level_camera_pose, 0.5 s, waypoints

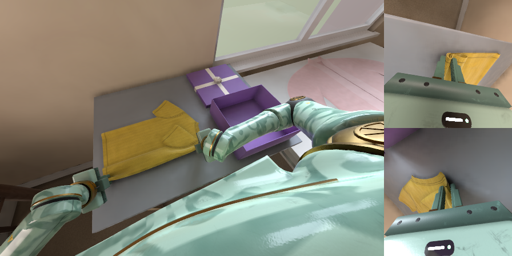R 44 511 232, -14 90 41, 33 43 -84, 15. L -319 510 88, -15 90 41, -33 -43 84, 15. Base. Head -25 58. Camera 533, 0 85 53, 100 0 0
R511628308486590541533543416015 L420628272485590541467457584015 B500500500 E500500

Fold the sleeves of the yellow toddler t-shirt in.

R511627307485589542532545417028 L421627271485590541467457584028 E501500
